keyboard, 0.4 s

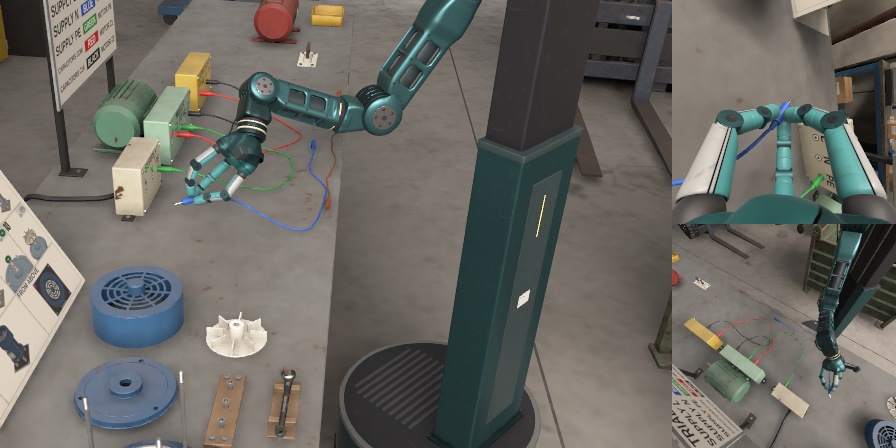R -238 726 1382, -69 62 -36, -67 -39 63, 8, tips 0 -14 152, 8 5 149, -12 7 152. Base. Camera 815, 3 49 87, 100 -5 0

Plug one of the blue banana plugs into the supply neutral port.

> a9 f9 w75 k1 e15 j4 x8 index -1 0 1
